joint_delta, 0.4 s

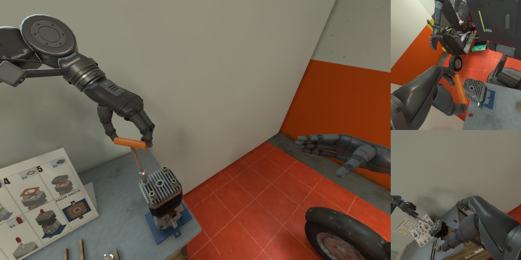R joints 25 127 -62 118 33 60 137, 279 -353 371, 1 98 -17, 100 -2 -6, 96, tips 15 -12 123, 21 106 124, 4 106 125, -13 107 122, -28 104 102. L joints 123 41 -103 96 147 -77 -55, 370 100 404, -4 1 -100, 29 96 0, 66, tips 15 -6 124, 24 -99 124, 6 -77 124, -10 -43 56, -22 -42 51. Torso joints 382. Base. Camera 76 -15 638, 79 -12 -61, -15 -99 0

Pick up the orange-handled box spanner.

Rt500500500m500500500r500500500 L493502502501500502492487t502483499i499521502m500496501r500500500l500500501 B500500500
